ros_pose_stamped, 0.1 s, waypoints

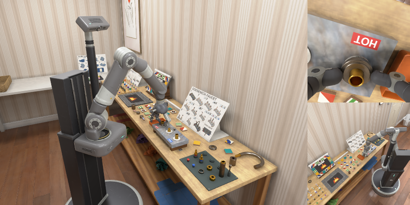R 293 432 76, 4 10 -99, -90 44 1, 42, tips 0 -37 159, 30 96 176, 0 29 161, -30 95 176. Base. Camera 820 -846 822, -39 84 -39, 91 42 -1
pose: {position: {x: 0.2930, y: 0.4321, z: 0.0761}, orientation: {x: -0.528, y: 0.848, z: 0.032, w: 0.042}}
gripper: {position: 0.0420}
thumb: {thumb_x: 0.0000, thumb_y: -0.0368, thumb_z: 0.1593}
index: {index_x: 0.0303, index_y: 0.0958, index_z: 0.1763}
middle: {middle_x: 0.0000, middle_y: 0.0285, middle_z: 0.1608}
ring: {ring_x: -0.0303, ring_y: 0.0949, ring_z: 0.1765}
base: {forward: 0.0000, left: 0.0000, turn_left: 0.000}

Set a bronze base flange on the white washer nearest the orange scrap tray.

pose: {position: {x: 0.2925, y: 0.4320, z: 0.0699}, orientation: {x: -0.528, y: 0.847, z: 0.033, w: 0.043}}
gripper: {position: 0.0273}
thumb: {thumb_x: 0.0000, thumb_y: -0.0242, thumb_z: 0.1535}
index: {index_x: 0.0303, index_y: 0.0957, index_z: 0.1763}
middle: {middle_x: 0.0000, middle_y: 0.0107, middle_z: 0.1525}
ring: {ring_x: -0.0303, ring_y: 0.0948, ring_z: 0.1766}
base: {forward: -0.0002, left: 0.0000, turn_left: -0.001}
